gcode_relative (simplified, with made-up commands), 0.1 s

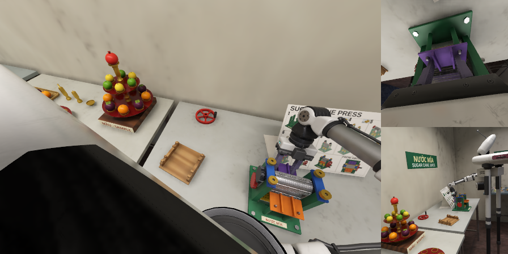R 656 -114 130, -35 -9 -93, 29 -96 -1, 51. Base. Head 34 49. Camera 234 44 670, 54 37 -75, 57 -82 0

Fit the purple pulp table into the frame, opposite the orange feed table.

G91 G1 X0.5 Y1.1 Z5.9 A0.0 B-0.2 C0.2 S56.3
